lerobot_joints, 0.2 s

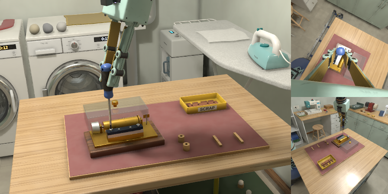R joints 45 30 104 27 41 -87, 656 -473 245, 31 12 -94, 38 -93 1, 32. Torso joints 145. Camera 755 580 652, -17 -90 -41, -98 20 -3
{"j1.pos": 44.5, "j2.pos": 29.6, "j3.pos": 104.1, "j4.pos": 27.3, "j5.pos": 41.2, "j6.pos": -86.6, "grip.pos": 18, "t1.pos": 145.3}

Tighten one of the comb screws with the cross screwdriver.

{"j1.pos": 42.8, "j2.pos": 28.0, "j3.pos": 107.8, "j4.pos": 25.2, "j5.pos": 33.8, "j6.pos": -69.9, "grip.pos": 0, "t1.pos": 145.0}
